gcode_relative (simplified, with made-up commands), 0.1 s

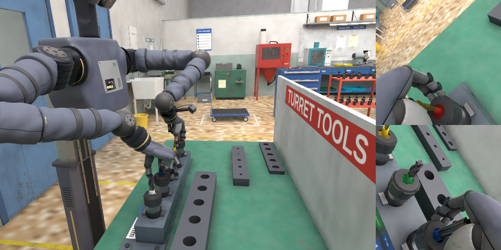R 372 -180 121, 0 0 -100, 76 65 0, 46, tips 17 14 125, 24 75 126, 6 75 125, -10 42 56, -22 42 51. L 332 120 123, 0 1 -100, 0 -100 -1, 46, tips 15 -13 124, 24 -73 126, 7 -73 126, -10 -43 56, -22 -42 51. Base. Camera 646 -811 494, -27 92 -29, 96 27 -4

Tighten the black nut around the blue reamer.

T1 G91 G1 X0.0 Y-0.3 Z0.3 A0.0 B-0.1 C1.4 S52.4
T1 M100 (thumb) -0.3 -1.8 0.0
T1 M100 (index) -0.1 2.6 0.1
T1 M100 (middle) 0.0 2.0 0.0
T2 G91 G1 X0.0 Y0.0 Z0.0 A0.0 B-0.1 C1.0 S51.8
T2 M100 (thumb) 0.4 2.0 0.0
T2 M100 (index) 0.2 -2.9 0.1
T2 M100 (middle) 0.0 -3.1 0.2
